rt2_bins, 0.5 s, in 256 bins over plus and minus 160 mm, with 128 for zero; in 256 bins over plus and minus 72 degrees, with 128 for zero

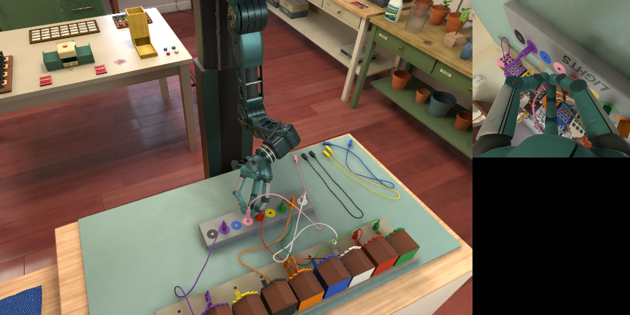R 500 -177 922, 57 -47 -68, 29 88 -36, 3, tips 0 -12 151, 3 2 152, -12 7 151. Base. Camera 1028 -444 1708, -66 28 -70, 39 92 0

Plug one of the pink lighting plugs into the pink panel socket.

0 126 129 120 138 140 129 251 128 128 128 128 128 128 128 128 128 128 128 128
